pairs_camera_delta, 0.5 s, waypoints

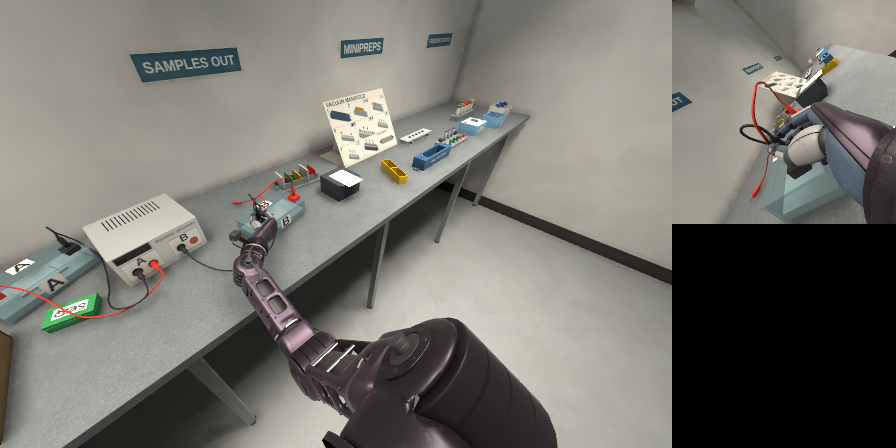R -235 -30 710, -59 -53 61, 81 -39 44, 2, tips 21 34 104, 24 46 106, 2 50 106, -9 36 47, -18 35 43. Base. Head -50 40. Camera 543, 0 -76 -65

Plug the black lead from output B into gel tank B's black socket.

position x=+0 y=+9 z=+1 rotation rx=-0.7 ry=+0.2 rz=-0.3 grip=-2 thumb thumb_x=-4 thumb_y=+22 thumb_z=-11 index index_x=-8 index_y=-14 index_z=-6 middle middle_x=+2 middle_y=-15 middle_z=-8 ring ring_x=+0 ring_y=+0 ring_z=+0 little little_x=+1 little_y=-1 little_z=+1 | base forward=-1 left=-1 turn_left=+0.0
